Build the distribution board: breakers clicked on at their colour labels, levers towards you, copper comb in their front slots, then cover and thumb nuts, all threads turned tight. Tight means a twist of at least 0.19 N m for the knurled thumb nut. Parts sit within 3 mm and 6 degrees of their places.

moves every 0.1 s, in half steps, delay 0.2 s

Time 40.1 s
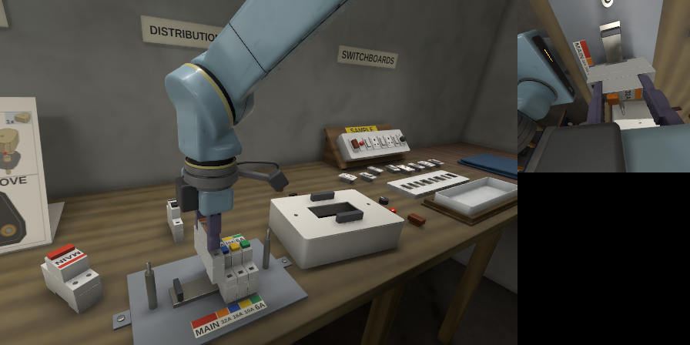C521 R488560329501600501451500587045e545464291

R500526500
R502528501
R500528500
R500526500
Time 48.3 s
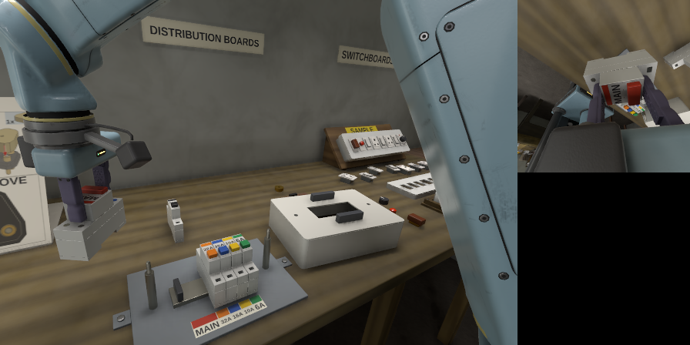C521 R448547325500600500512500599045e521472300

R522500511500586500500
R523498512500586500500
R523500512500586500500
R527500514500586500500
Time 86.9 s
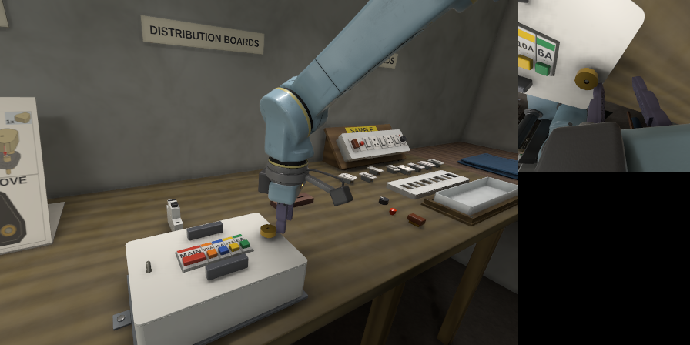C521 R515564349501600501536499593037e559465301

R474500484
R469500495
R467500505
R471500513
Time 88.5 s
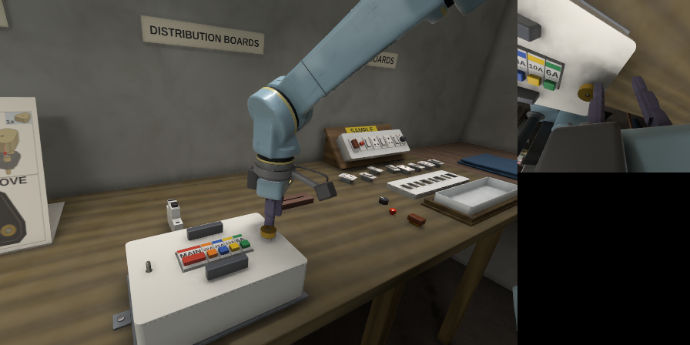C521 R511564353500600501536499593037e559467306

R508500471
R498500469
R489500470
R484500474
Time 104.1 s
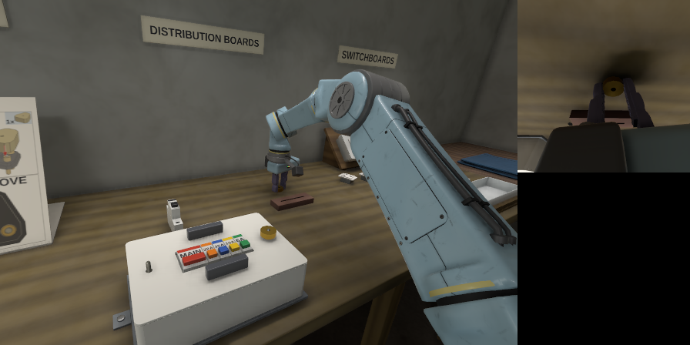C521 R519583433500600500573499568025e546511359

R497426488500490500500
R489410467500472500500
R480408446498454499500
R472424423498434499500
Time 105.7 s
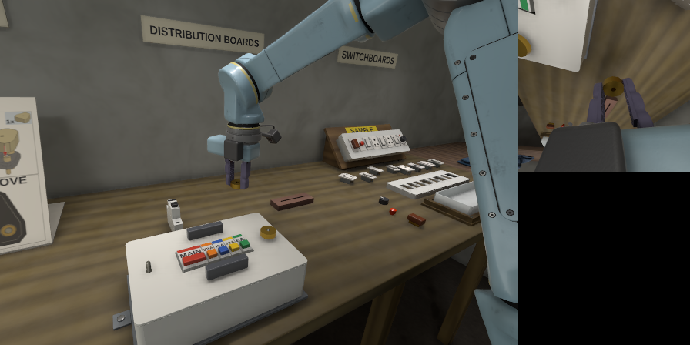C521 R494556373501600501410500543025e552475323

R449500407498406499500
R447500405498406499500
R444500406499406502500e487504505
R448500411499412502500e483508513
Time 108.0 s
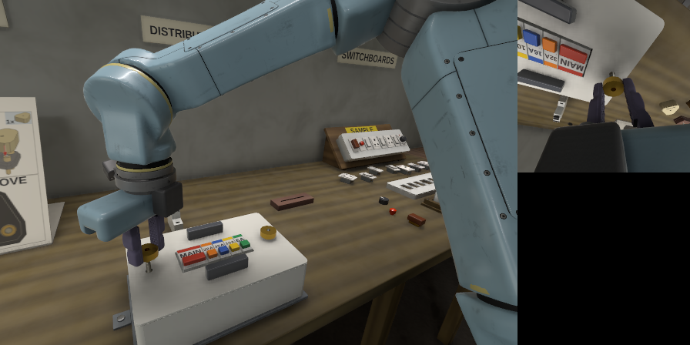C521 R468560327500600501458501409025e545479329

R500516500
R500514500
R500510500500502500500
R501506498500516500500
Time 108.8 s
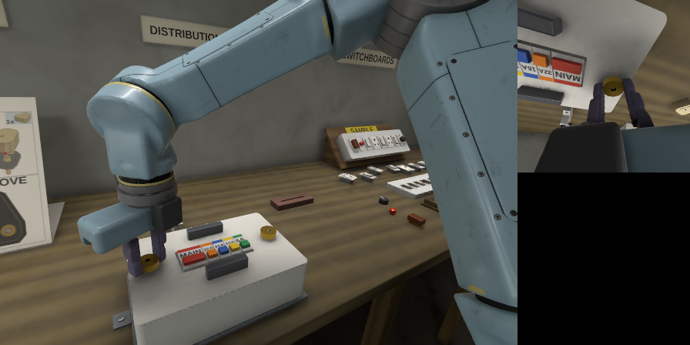C521 R469564327500600500441501419025e543480330

R505506489500606500500
R501506488500608500500
R499506487500612500500e487486463
R497506488500612500500
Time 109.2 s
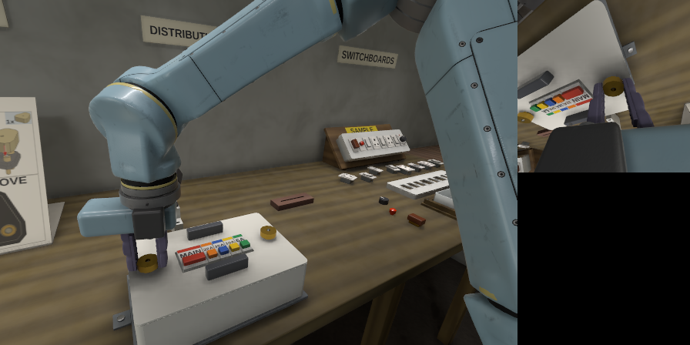C521 R470564325500600500401500484025e542475321

R495506489498610499500
R493506490498608499500
R491506491500610500500
R490506493500594500500
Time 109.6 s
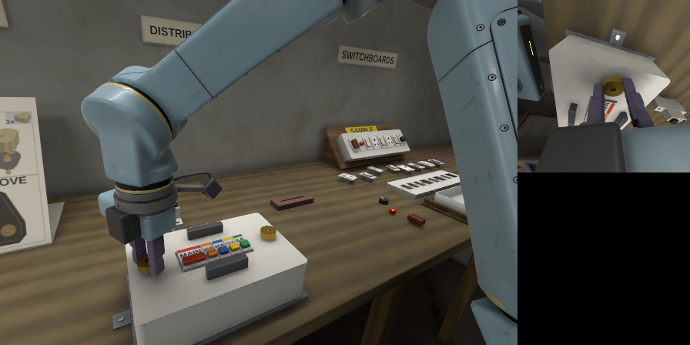C521 R470564322500600500421500562025e539471313

R492504497498568499500
R494504498498540499500
R497504500500518500500
hold
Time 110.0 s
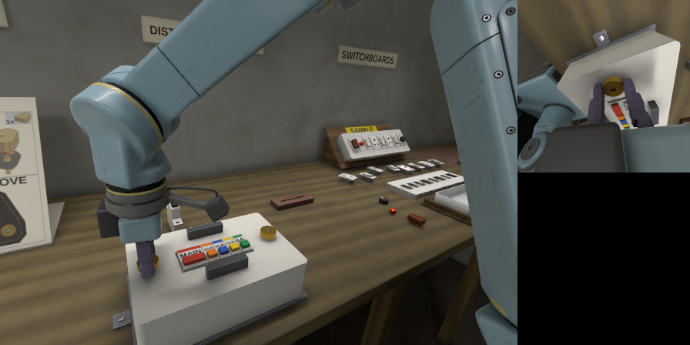C521 R468564321500600501470499595025e536470307

hold
R500506500498500499512
hold
hold
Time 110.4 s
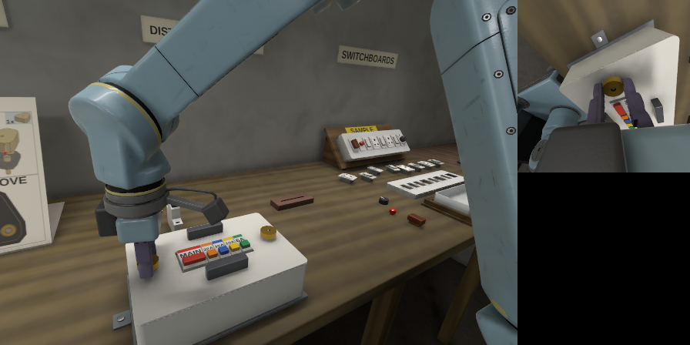C521 R468564321500600501474499597025e536470307

R499500502
R497498500
R493496500
R488494499502500501500
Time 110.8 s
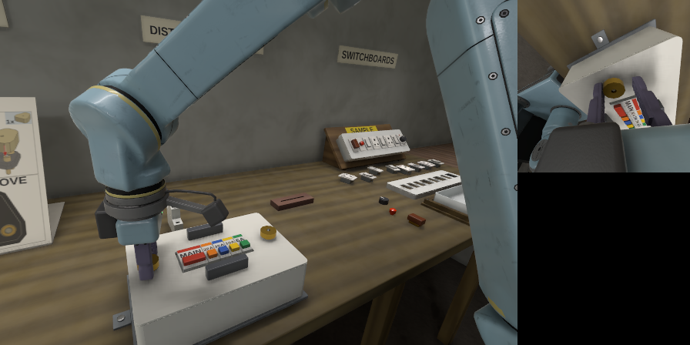C521 R468565321501600500474500597037e535470307

R479494502
R474496506
R474498519
R485500528
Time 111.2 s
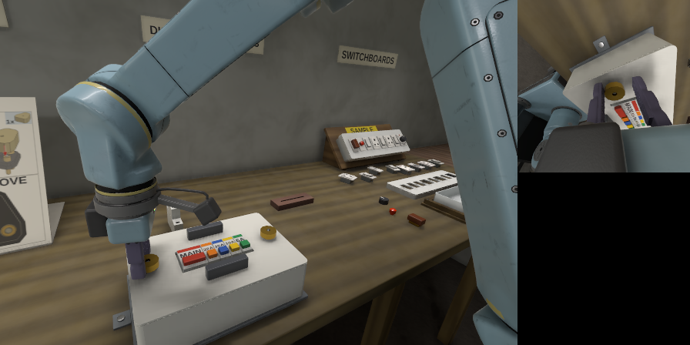C521 R465564320500600500474500597037e534471308

R493500534
R499500532
R510500527
R521500522
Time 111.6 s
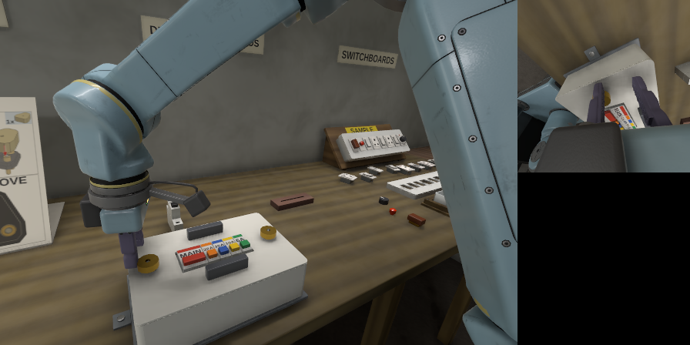C521 R461564325500600500474500597037e531473311

R530500517
R533500509
R530500502
R529500494
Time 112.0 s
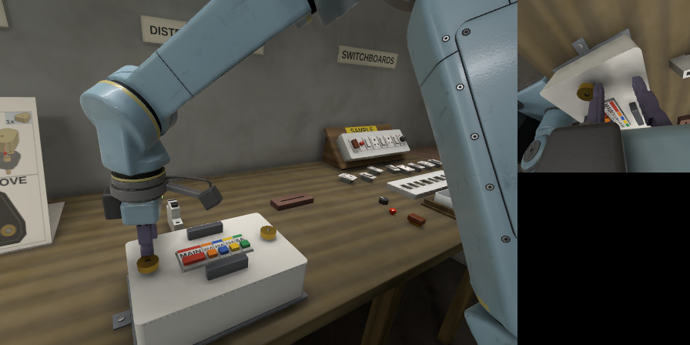C521 R466564330500600501474499597037e534472312

R524500483
R516500474
R509500470
R503500468
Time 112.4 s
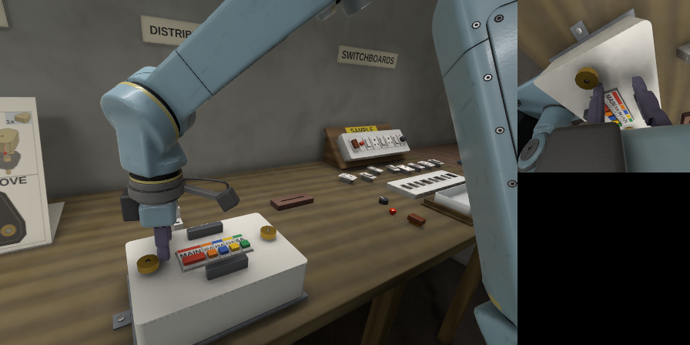C521 R471564328500600501474499597037e537470309

R491500471
R478500476
R469500485
R469500492e482510519
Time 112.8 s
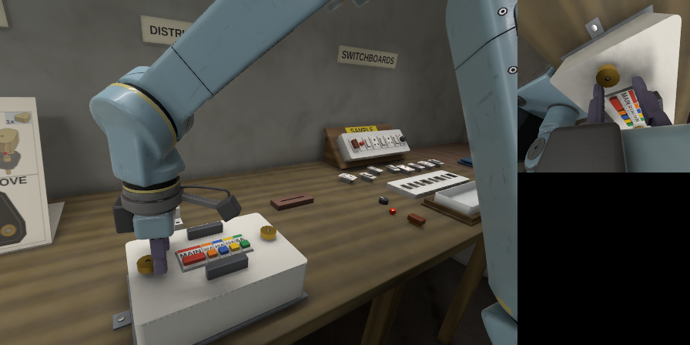C521 R471564322501600501474500597037e538469306

R468500499e482512522
R470500508
R476500517
R485500528
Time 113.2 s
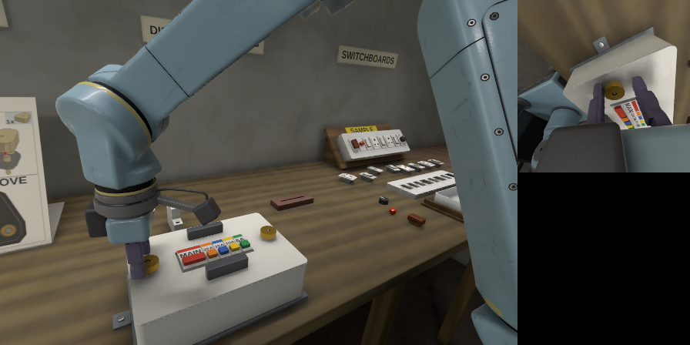C521 R465564320501600500474500597037e534471308

R491500533
R498500533
R509500529
R521500522
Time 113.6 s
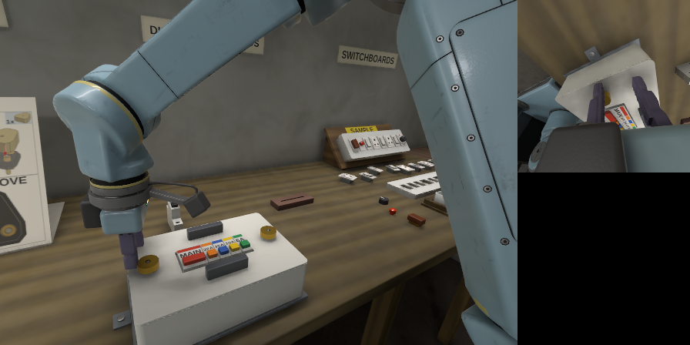C521 R461564325500600500474500597037e532473312

R528500515
R533500509
R532500503
R531502495
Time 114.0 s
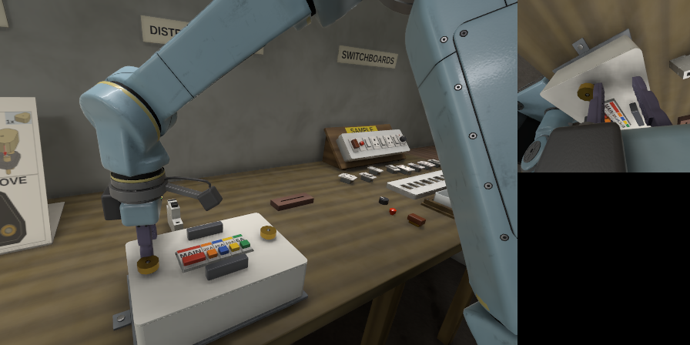C521 R465564330500600501474499597037e534473313

R523500485
R516500474
R509500470
R503500468
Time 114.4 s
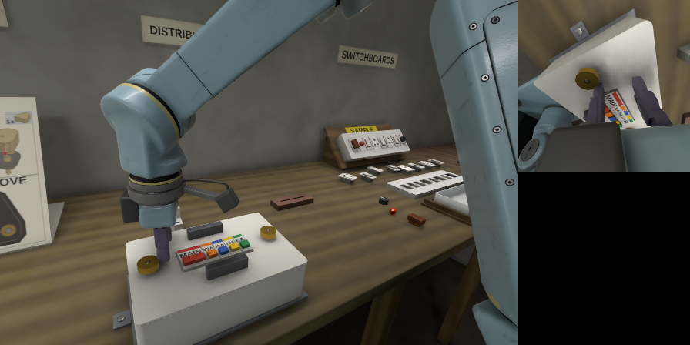C521 R471565328500600501474499597037e538470310

R491500471
R480500476
R476500485
R481500492
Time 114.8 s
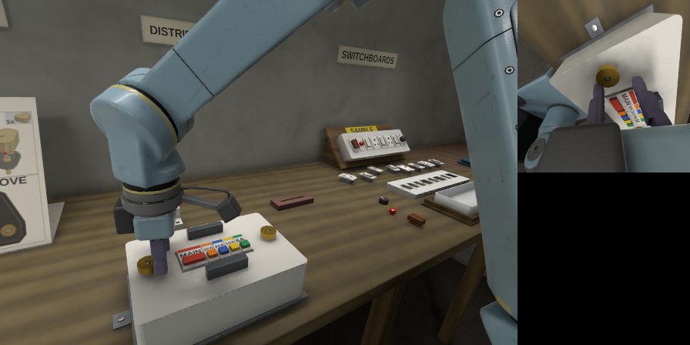C521 R472565322501600501474499597037e538469307

R491500496
hold
hold
hold
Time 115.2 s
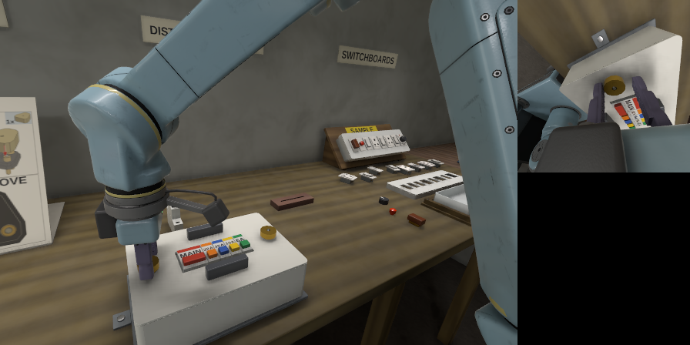C521 R468565321500600501474499597037e536470307

hold
R493500500
R486500499
R477502501
R474502506
R477502518
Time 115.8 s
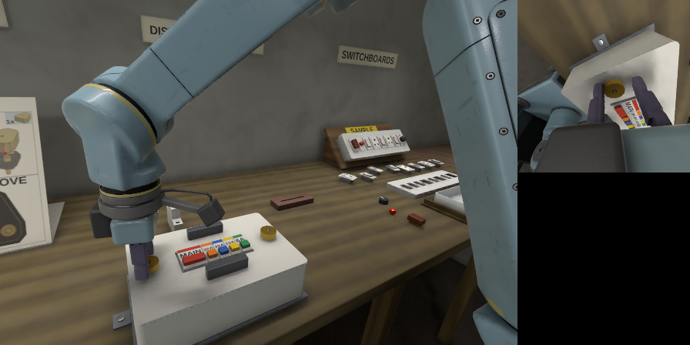C521 R466565320500600500474500597037e535470308

R485500528
R491500533
R498500533
R510500527
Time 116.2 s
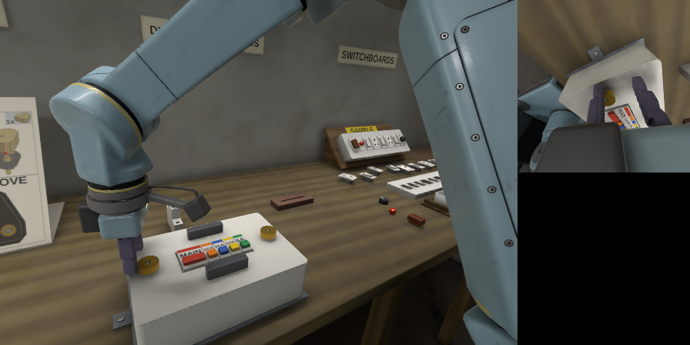C521 R462565324500600500474500597037e532472311

R521500522
R528500515
R531500508
R530500502
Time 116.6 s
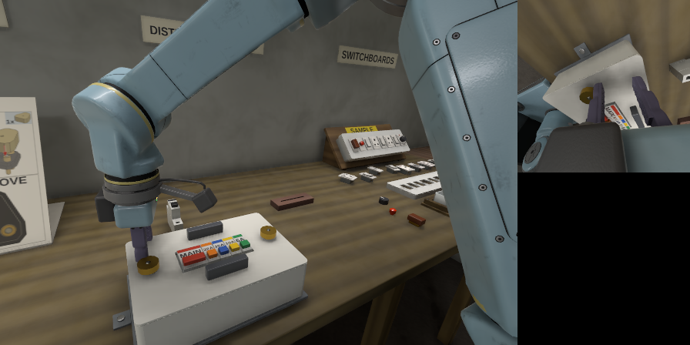C521 R464565329500600501474499597037e532473313

R530500497
R526502484
R520500475
R515500469
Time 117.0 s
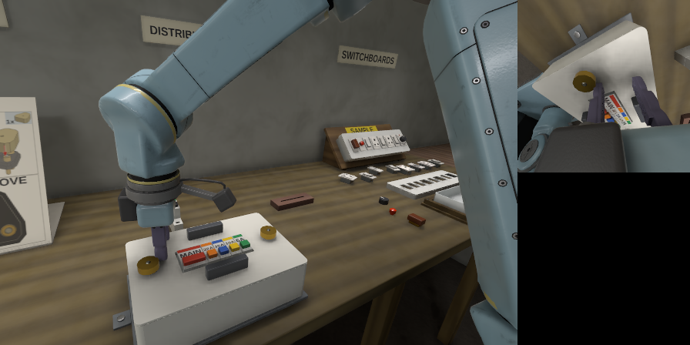C521 R470565330500600501475499597037e537471311

R510500465
R495500469
R481500474
R476502485
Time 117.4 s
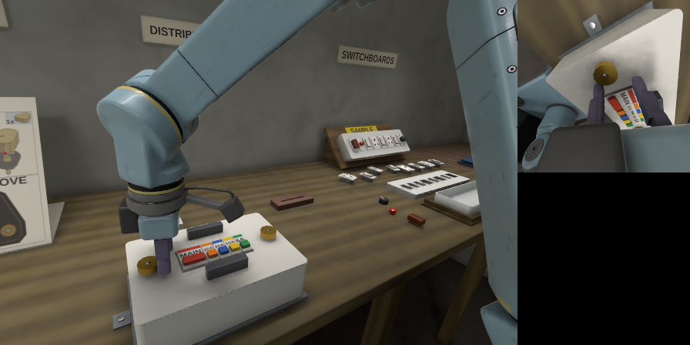C521 R473565323500600501474499597037e539469306

R480502498
R488502503
hold
hold
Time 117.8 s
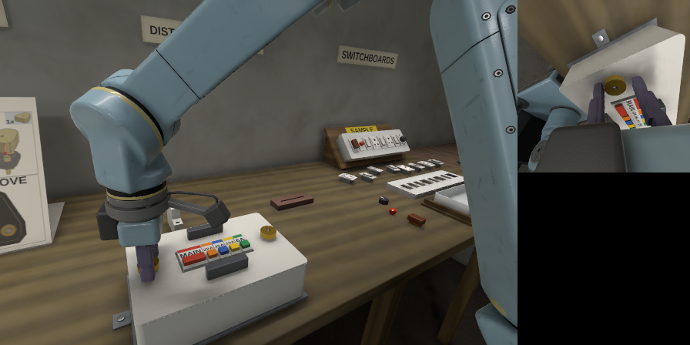C521 R468565321500600501474499597037e536470307

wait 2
R504498498500482500500
R505498496500462500500
R510500500500434500500e513504519
R511500508500410500500
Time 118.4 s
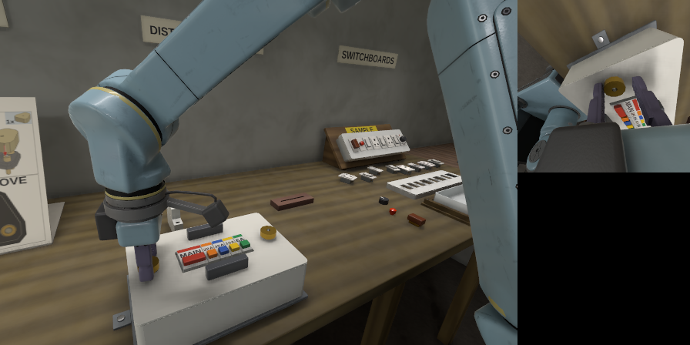C521 R468565320500600501469499595037e536470307

R511500513498398499500
R509500511500394500500
R505500513500392500500
R502500514500392500500
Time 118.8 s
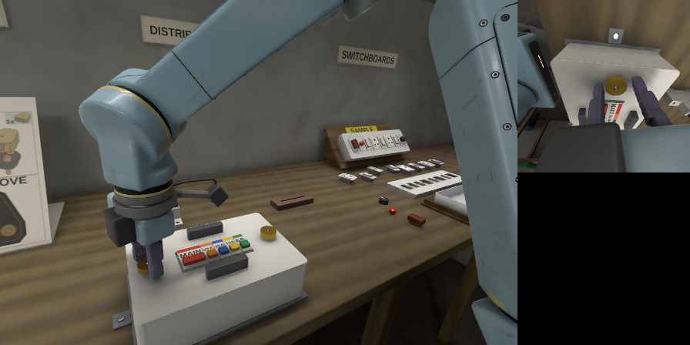C521 R470565321501600500420500560037e539471312

R498502513500412500500
R494500508500442500487
R493500503500468500500
R496500502
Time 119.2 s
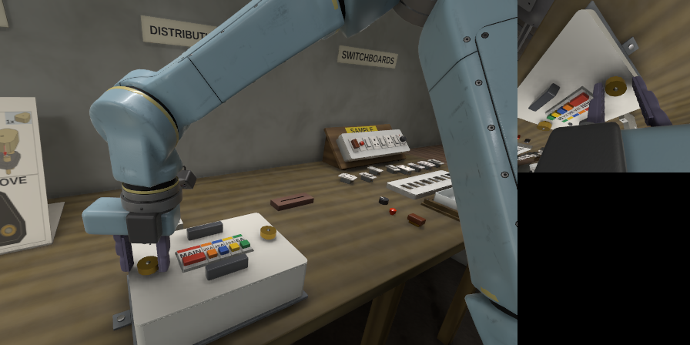C521 R471565324500600501401501489037e542474319

hold
hold
R497500500500510500496
R498500499500524500500
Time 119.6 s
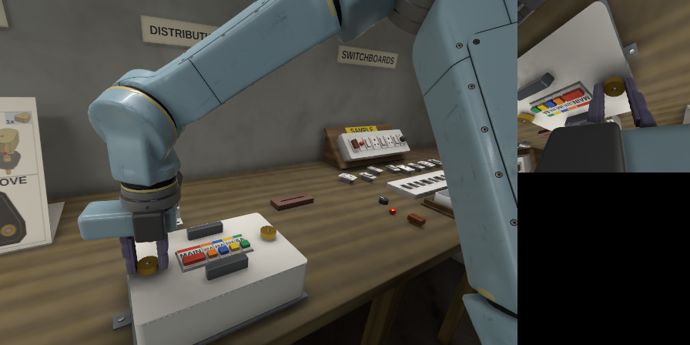C521 R471565325501600501403501475027e542475321

R498500496500548500500
R497500493500574500500
R496500492502594501500
R494500491502604501500e487488466
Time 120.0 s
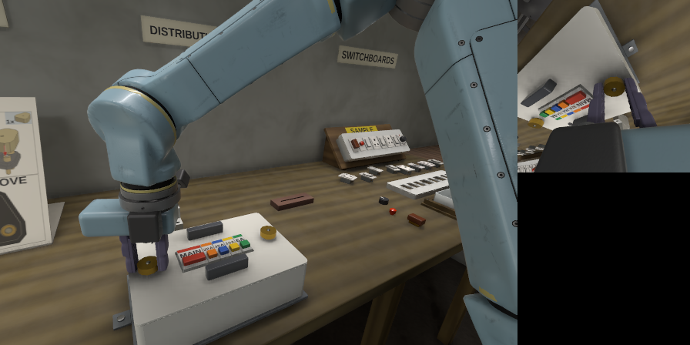C521 R471565324501600500400501492027e541474319

R491500491502608501500e487490471
R490500493500610500500
R489500495500610500500
R488500496503610500500
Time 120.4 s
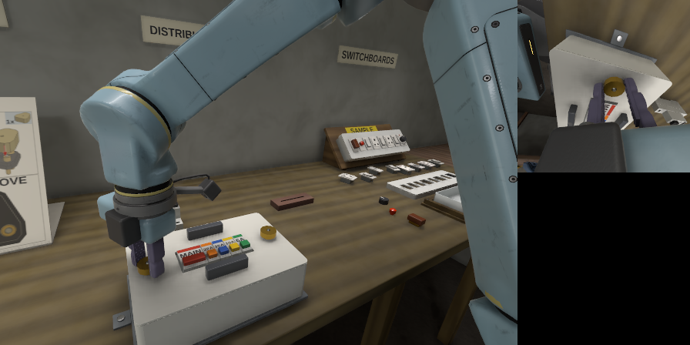C521 R470565322501600500420500560027e539471313

R488498499503608500500
R487498501502608501500
R488500503500608500500
R489500505500608500500
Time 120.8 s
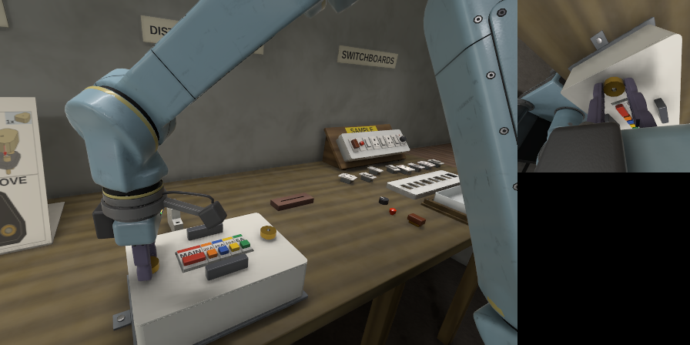C521 R467565321501600500489500599027e534470307

R490500507500606500500
R493500510500608500500
R495500511500610500500
R497500510500610500500e491502491
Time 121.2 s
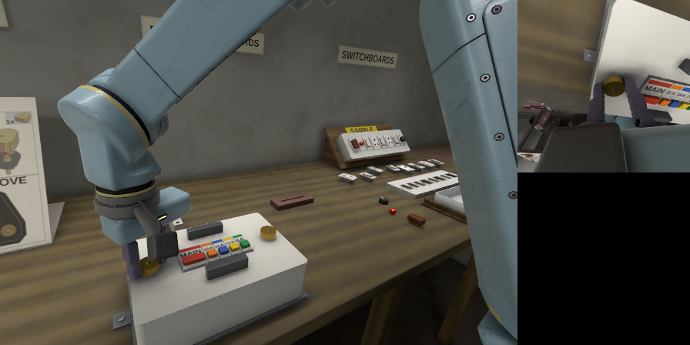C521 R465565321500600500564500577027e531470303

R499500512500612500500e493502493
R502500511500612500500
R505500511500612500500
R506500509500612500500
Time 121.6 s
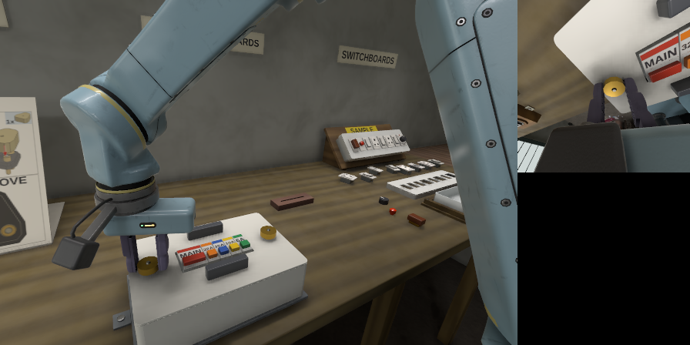C521 R464565324500600500600500505027e528470301

R509500509500612500500
R510500507500612500490
R514500505500610500500
R512500504500608500490
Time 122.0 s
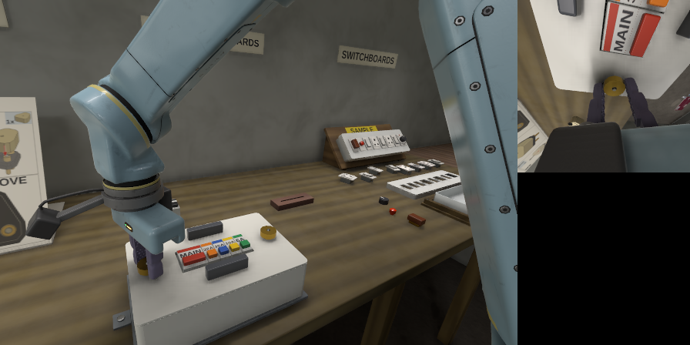C521 R465565326500600501570500429028e527470298

R512500501500602500490
R510500500500588500490
R507500497500562500490
R504500498500538500490
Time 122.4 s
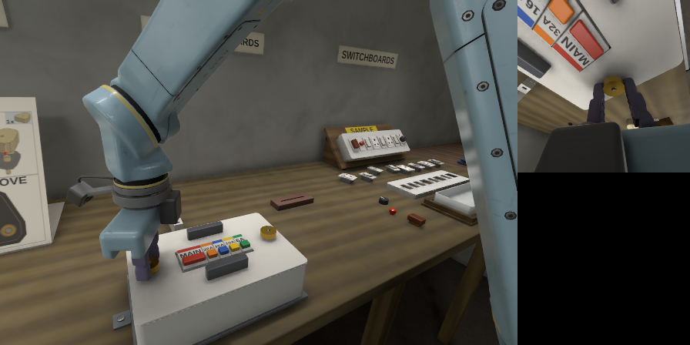C521 R467565327501600500498500400027e526469294

R501500498500518500490
hold
hold
hold
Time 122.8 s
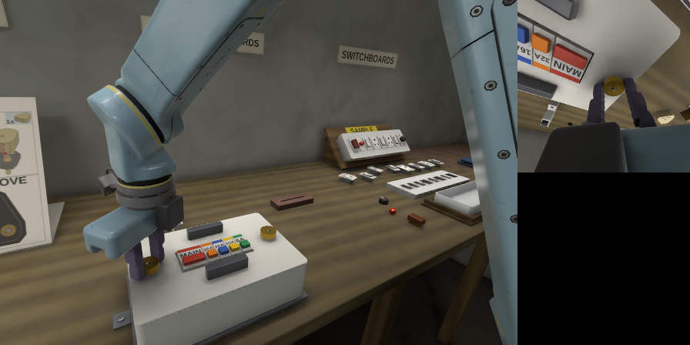C521 R468565327501600500467500406027e526469292

hold
R501500498500518500500
R504500498500534500500
R505500496500540500500
R505500496499538502500
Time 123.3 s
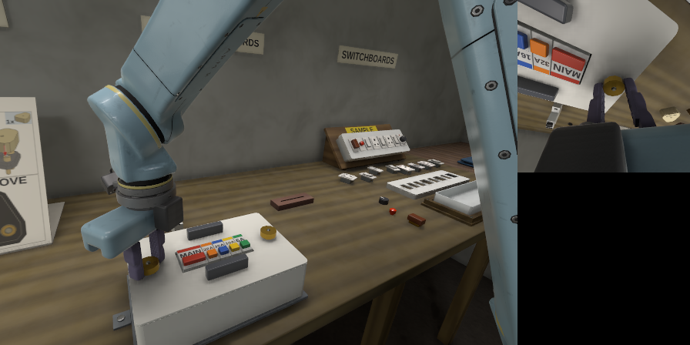C521 R468565327501600500458501409026e526469292

R501500498500524500500
R500500500500512500500
hold
hold
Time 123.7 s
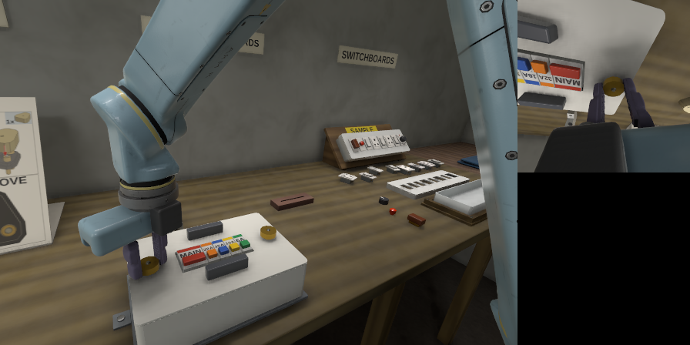C521 R469565326501600500440500420026e526468291

R500500500500512500500
R501500498500522500500e490500480
R501500498500526500500e480500463
R502500497500528500500e474504454
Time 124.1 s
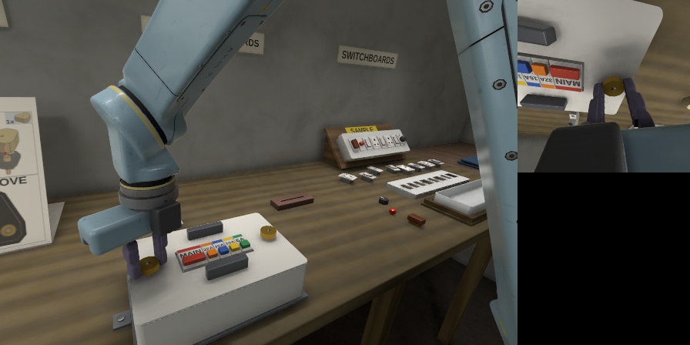C521 R469565326500600500436500423026e526468291

R502502497500530500500e472506453
R501502496500530500500e471508452
R500500497500522500500e477506464
hold
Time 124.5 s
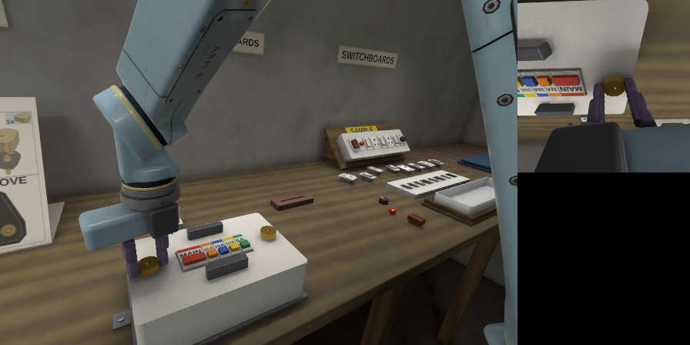C521 R470565326500600500422500438027e521469282

R498500499500504500500
hold
R500500497500500500510
R500500497500500500509
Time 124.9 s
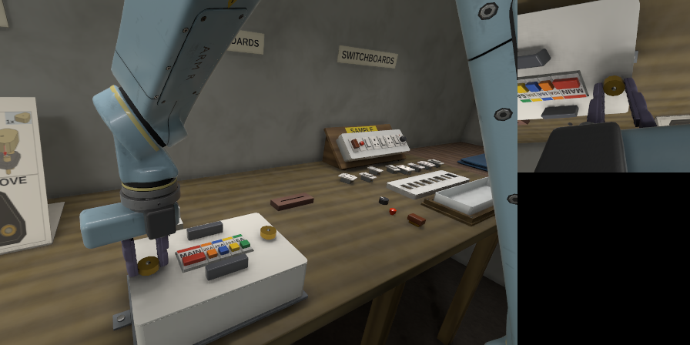C521 R470565326500600500418500443027e518470278

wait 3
R498500499
R502500501
R502492501e500500490
R502478501e501500481
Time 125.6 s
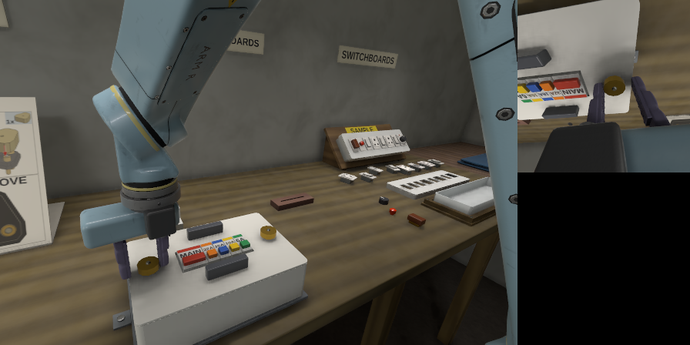C521 R470565326500600500417500444036e518470277

R500458500e509496477
R502438501500500500536e517492476
R502424501e522490476
R500418500e520492475
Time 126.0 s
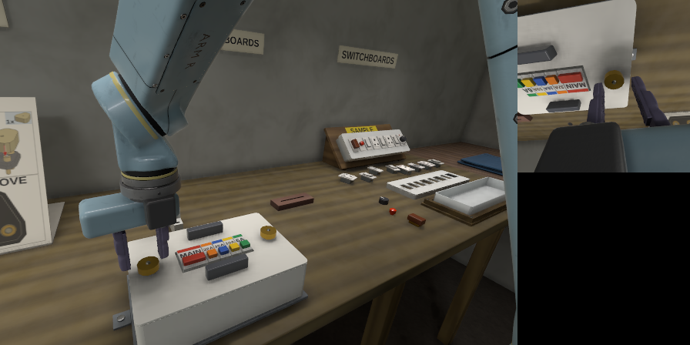C521 R470560326500600500417500444036e519470274

R500424500e515496476
R500432500e506500477
R500448500e502500484
R500468500e501500491
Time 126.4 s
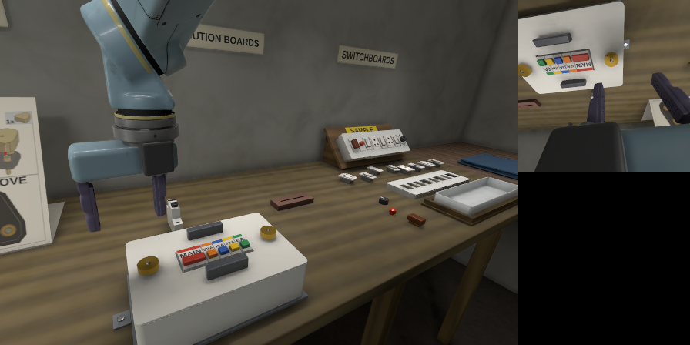C521 R471543326500600500417500444069e523468269

R500484500
R500496500
hold
hold
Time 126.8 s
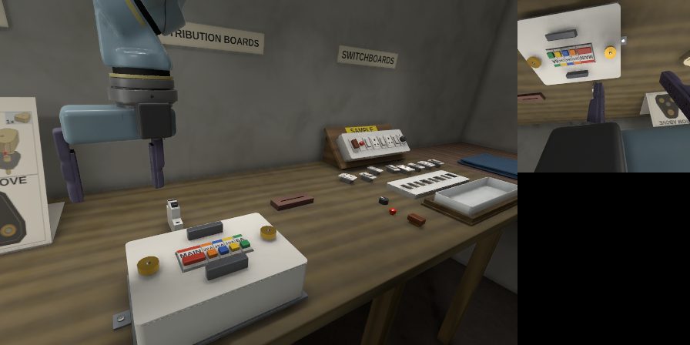C521 R471535326500600500417500444072e524468267

hold
hold
hold
hold
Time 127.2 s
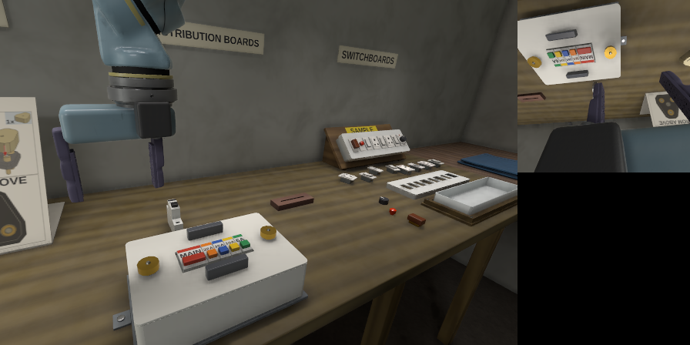C521 R471535326500600500417500444072e524468267

hold
hold
hold
hold
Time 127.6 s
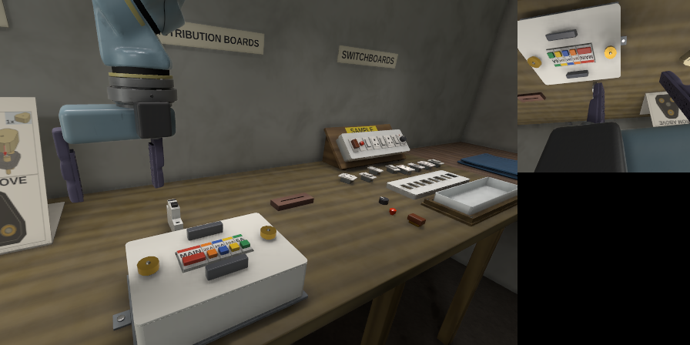C521 R471535326500600500417500444072e524468267

done
